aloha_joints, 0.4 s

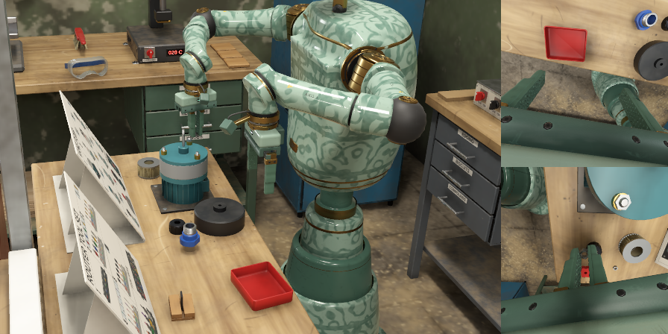R joints 87 39 -94 116 113 -102 4, 397 -140 146, 0 0 -100, 96 27 0, 12. L joints 111 79 -99 119 137 -118 79, 372 382 263, 0 0 -100, 0 -100 0, 110. Torso joints 398. Base. Camera 822 1706 979, -27 -85 -45, -96 29 4
[1.946, 1.376, -1.722, 2.069, 2.383, -2.059, 1.387, 1.00, 1.525, 0.675, -1.640, 2.020, 1.975, -1.788, 0.064, 0.11, 0.398, 0.000, 0.000, 0.000]

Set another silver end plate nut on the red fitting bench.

[1.946, 1.376, -1.722, 2.069, 2.383, -2.060, 1.388, 1.00, 1.459, 0.794, -1.741, 2.040, 1.799, -1.630, 0.733, 0.00, 0.398, 0.000, 0.000, 0.000]
